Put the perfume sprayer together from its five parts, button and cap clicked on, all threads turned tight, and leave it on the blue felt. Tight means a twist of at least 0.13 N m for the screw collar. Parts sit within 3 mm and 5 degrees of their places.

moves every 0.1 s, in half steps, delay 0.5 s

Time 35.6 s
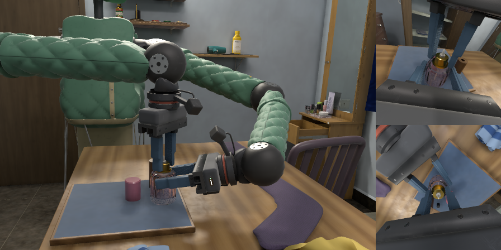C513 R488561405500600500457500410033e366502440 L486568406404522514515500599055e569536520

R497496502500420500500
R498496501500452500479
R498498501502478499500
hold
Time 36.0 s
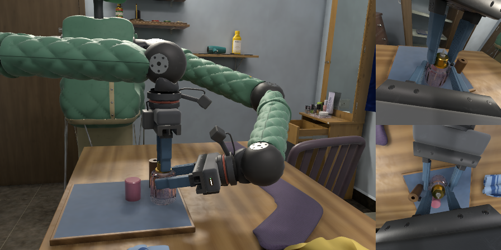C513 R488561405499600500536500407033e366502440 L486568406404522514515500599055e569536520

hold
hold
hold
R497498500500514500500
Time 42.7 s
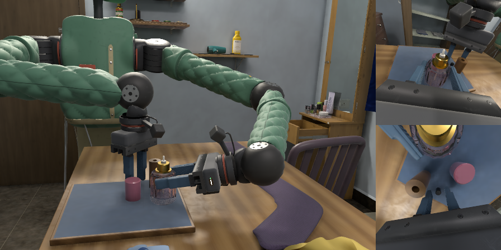C513 R470578423500600500447500415031e344511439 L486568406404523514515500599055e569535520

hold
hold
hold
R498484501
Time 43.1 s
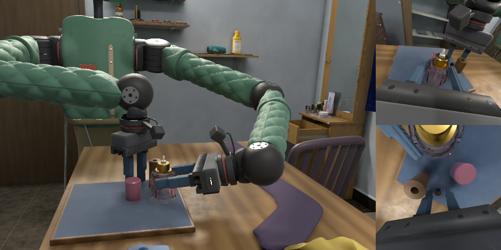C513 R470578423500600500447500415021e345512439 L486568406404523514515500599055e569535520

R498468501500504500500
R502440499500516500500
R505420494502530499500
R515404484500544500500
R522404476500554500500
R535412467500560500500e553458501 Le487508485
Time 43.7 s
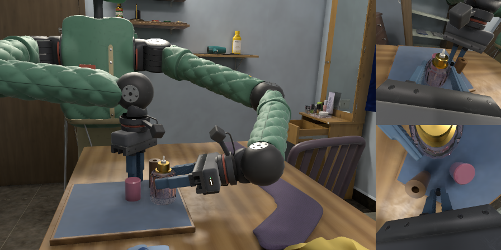C513 R470577423500600500447500415013e345511439 L486568406404523514515500599055e569535520

R544422458500562500500
R552444449500562500500
R553470447499558498500
R545496453497548500500
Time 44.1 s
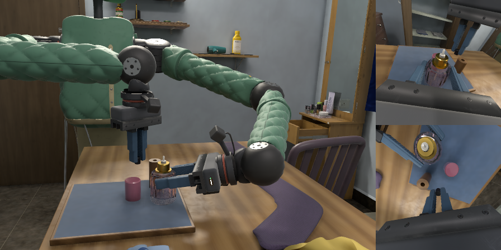C513 R472561421500600500428500430013e346504439 L486568406404523514515500599055e569535520

R529518469497534500500
R514524485500518500500
R504518495500506500500
hold
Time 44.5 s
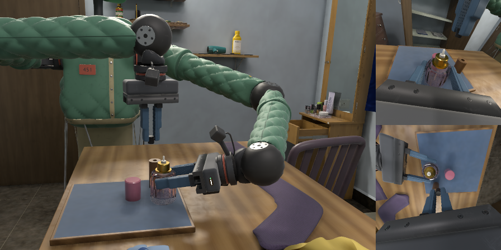C513 R482548411500600501405500468013e356495439 L486568406404523514515500599055e569535520

hold
R498498504499500498500
hold
hold
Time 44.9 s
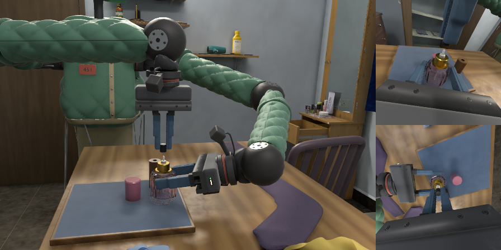C513 R488551405500600501401500489013e365496440 L486568406404523515515500599055e569535520

hold
R498498501
R498502501
R498504501
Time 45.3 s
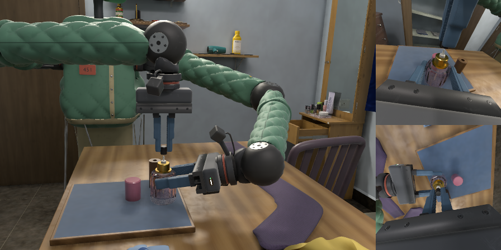C513 R488552405500600500401500489013e366497440 L486568406404523514515500599055e569535520

R497504502
R497504502
R497506502
R498506501
R498504501
hold
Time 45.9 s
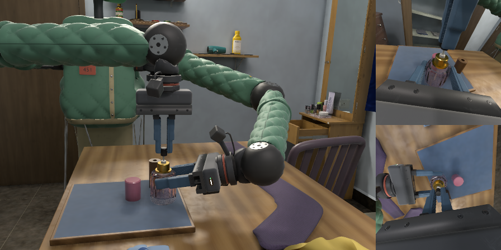C513 R488553405500600500401500489013e366497440 L486568406404523514515500599055e569535520

hold
hold
R497502502
R497508502
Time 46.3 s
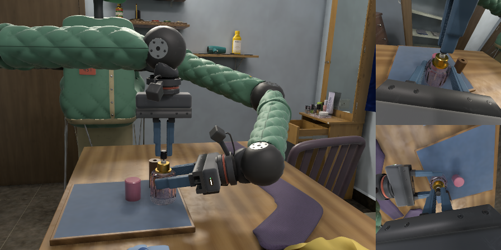C513 R488554405500600500401500489013e365498440 L486568406404523514515500599055e569535520

R497514502
R497520502
R497522502
hold
R498512501
R498504501
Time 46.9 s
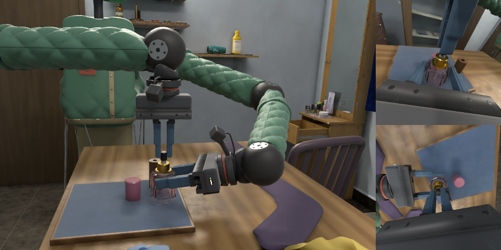C513 R488555405500600500401500489013e365499440 L486568406404523514515500599055e569535520

R498498501
R498494501
R497492502
hold
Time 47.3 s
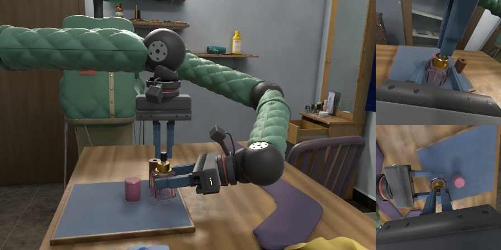C513 R488556405500600500401500489013e366499440 L486568406404523514515500599055e569535520

hold
R497492502500500500510
R498492501500500500509
hold
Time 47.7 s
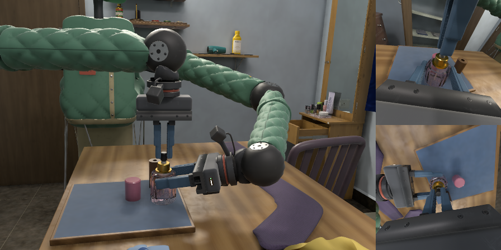C513 R488555405500600500401500489012e366499440 L486568406404522514515500599055e569535520

hold
R495490504500498500531
R490476503500494500500
R471468504500480500500
R439470508500456500500
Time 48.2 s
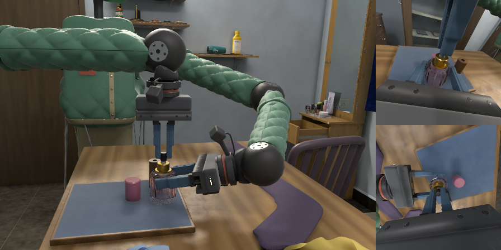C513 R488555405500600500401500489016e365499440 L486568406404522514515500599055e569535520

R423498510500438500500
R426536507500430500500
R449568508500428500500
R474572504500434500500
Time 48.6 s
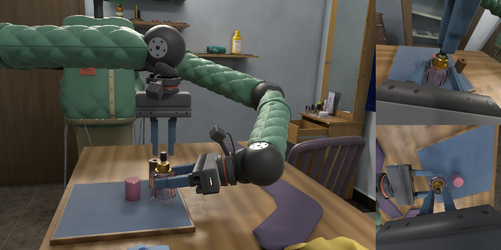C513 R487553405500600500401500487021e365498440 L486568406404522514515500599055e569535520

R488558504501448502500
R495538504501470502500
R497518502
R498504501499498498500
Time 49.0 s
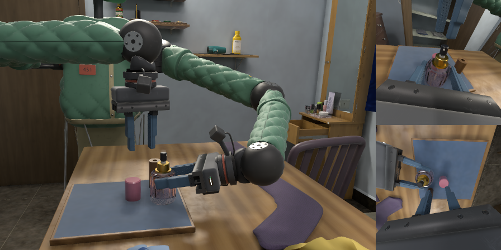C513 R474553407500600500413500450044e351498439 L486568406404523514515500599055e569535520

hold
hold
hold
R497512502
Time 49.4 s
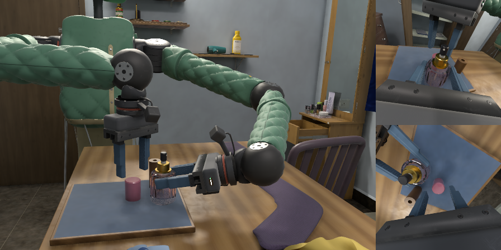C513 R471566407499600500437500422052e348505439 L486568406404522514515500599055e569535520

R497528502
R497538502
R498534501
R498522501
R498508501500500500500
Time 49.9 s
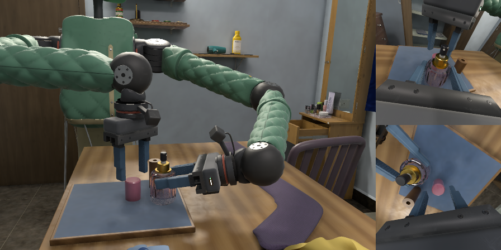C513 R471567407500600500438500422052e348505439 L486568406404523514515500599055e569535520

hold
hold
R497498502500500500460
R497498502500500500460
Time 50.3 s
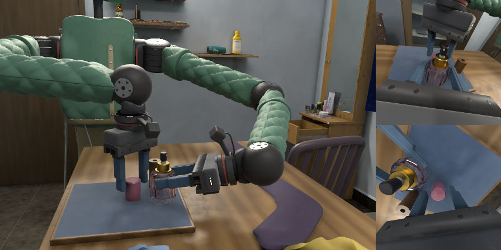C513 R471574407500600500438500422052e348509439 L486568406404523514515500599055e569535520

R498498501500500500460
R498496501500500500464
hold
hold
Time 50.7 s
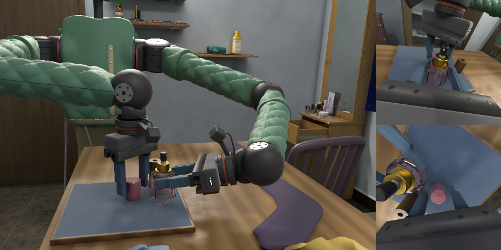C513 R471575407500600500438500422052e348510439 L486568406404522514515500599055e569535520

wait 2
R500484503
R500466503500504500500
R501438502500514500500
R506416501500526500500
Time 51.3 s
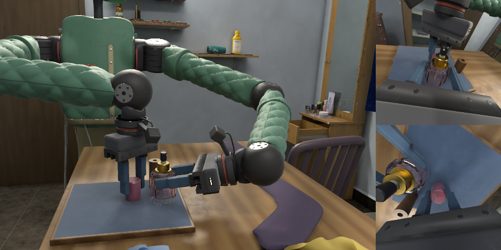C513 R471575407500600500438500422034e348510439 L486568406404522514515500599055e569535520

R516402501500538500500
R524400499500548500500
R538408497500552500500
R549420496499554498500
R556452499500554500500
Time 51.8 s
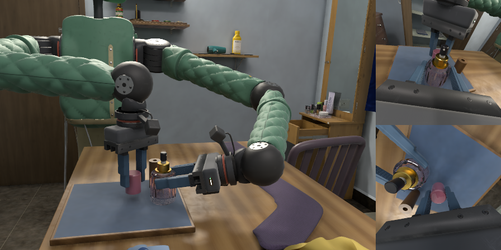C513 R471570407500600500434500424034e349507439 L486568406404522514515500599055e569535520

R552488497500550500500
R538520497500542500500
R516536498499530498500
R503536500499516498500
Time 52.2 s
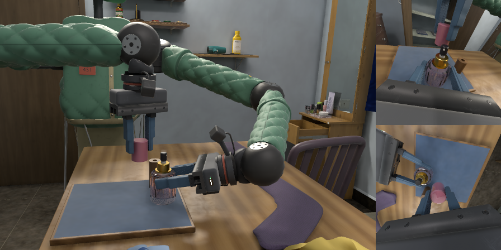C513 R476550406500600500414500448034e354497439 L486568406404522514515500599055e569535520

R498522501
R498510504
R498500504500500500500
hold
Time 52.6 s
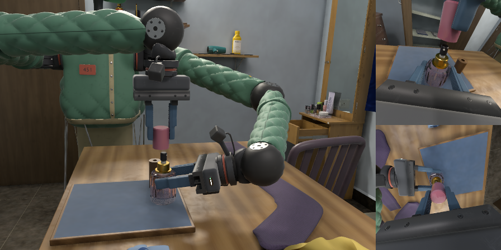C513 R487546406499600501402500481034e365495440 L486568406404522514515500599055e569535520

R498496501
hold
hold
hold
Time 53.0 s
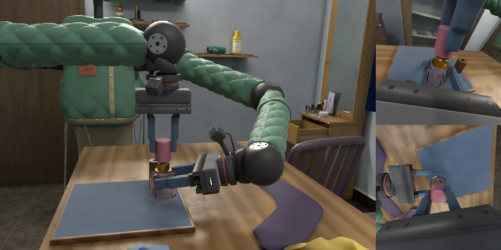C513 R488552406500600500401500488034e365498440 L486568406404523514515500599055e569535520

R497498502
R497502502
R498506501
R498506501
R498504501
R497506502
R497508502
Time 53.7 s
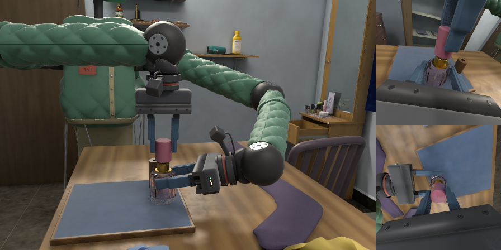C513 R488552406500600500401500488034e365498440 L486568406404522514515500599055e569535520

R498508501
R498508501
R498506501
R497502502
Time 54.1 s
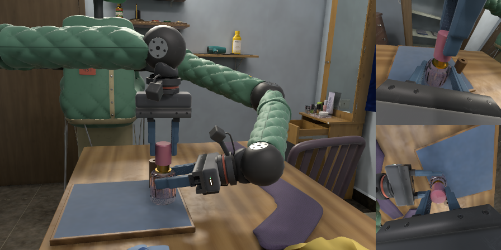C513 R488554406500600500401500488034e365499440 L486568406404522514515500599055e569535520

hold
hold
hold
R498504501
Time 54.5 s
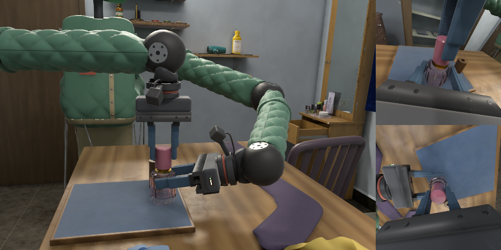C513 R488556406500600500401500488034e365500440 L486568406404523514515500599055e569535520

R498512501
R497518502
R497524502
R497524502
hold
R497518502
R497508502
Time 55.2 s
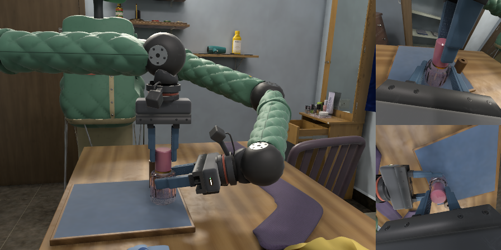C513 R488557406500600500401500488034e365501440 L486568406404522514515500599055e569535520

R497500502
R497492502
hold
R497490502
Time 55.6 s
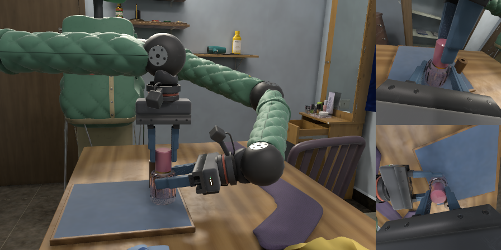C513 R488558406500600500401500488034e366501440 L486568406404523514515500599055e569535520

hold
hold
R497496502 L498496504
hold
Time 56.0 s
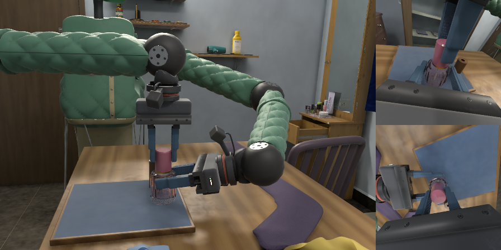C513 R488558406500600500401500488034e366501440 L486568406404522514515500599055e569535520

R497496502
hold
L497496502500500500500
hold
hold
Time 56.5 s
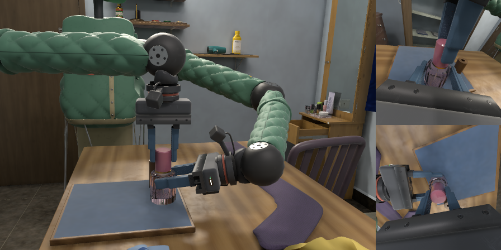C513 R488557406500600500401500488034e365500440 L486568406404523514515500599055e569535520

hold
R497496502
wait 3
R498496501500500500510 L498496501500500500510
R498496501500500500509 L498496501500500500509
hold
hold
R497496502500500500510 L500498503500500500519
R498486501 L510494500e486520491
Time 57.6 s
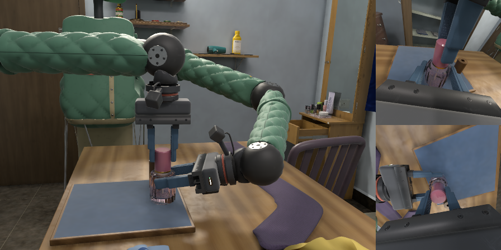C513 R488557406500600500401500488034e365501440 L486568406404523514515500599055e569535520

R500470500 L525490497e483532490
R501446502 L550482493e481544494
R500426503 L572474490e476550495
R497416502 L582470490e473548487
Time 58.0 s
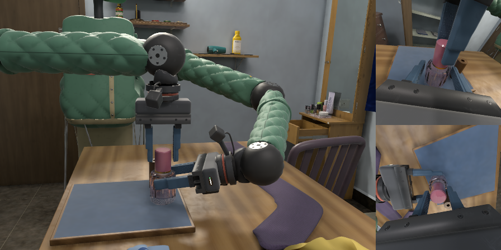C513 R488557406500600500401500488043e365500440 L486568406404522514515500599064e569535520

R497416502 L579468489e475528483
R497434502 L561474492
R498454501 L541478495
R498478501 L519490499
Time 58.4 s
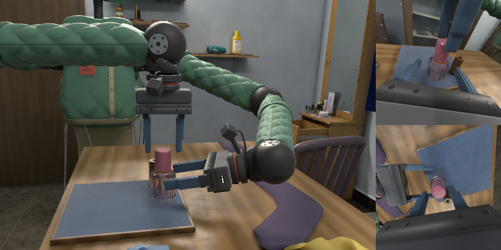C513 R488550406500600500401500488053e366498440 L493566405404522514515500599083e569539522

hold
L498496501
hold
hold
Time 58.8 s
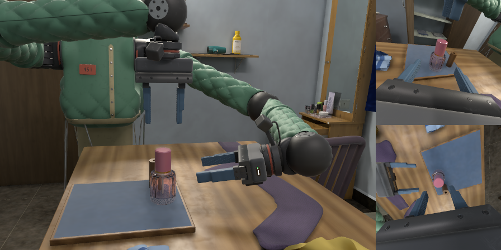C513 R488536406500600500401500488053e366490441 L508561403404522514515500599083e567544522

hold
hold
R494498502 L496496501
hold
hold
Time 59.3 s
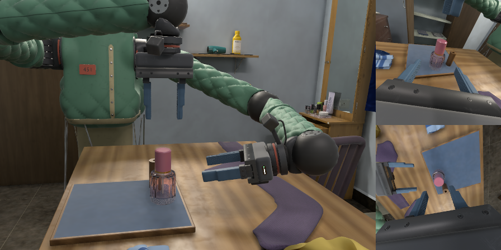C513 R488534406500600501401500488053e366488441 L510560402404522514515500599083e567544522

hold
hold
hold
hold
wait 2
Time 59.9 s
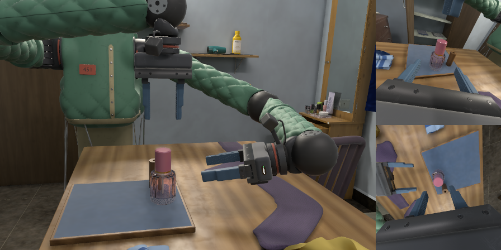C513 R488534405500600501401500488053e366488441 L510560402404522514515500599083e567544522

hold
hold
hold
hold
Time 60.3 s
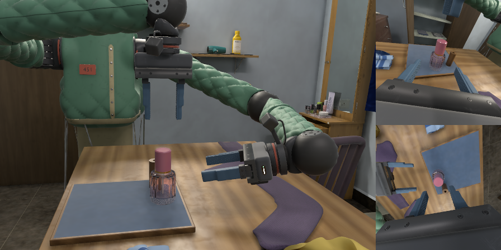C513 R488534406500600501401500488053e366488441 L510560402404522514515500599083e567544522

hold
hold
hold
hold
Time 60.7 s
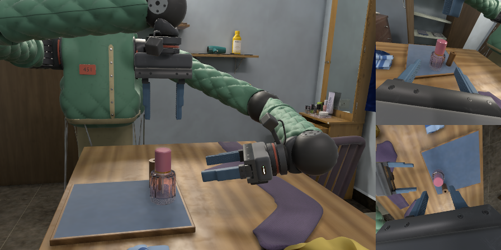C513 R488534406500600501401500488053e366488441 L510560402404522514515500599083e567544522

done
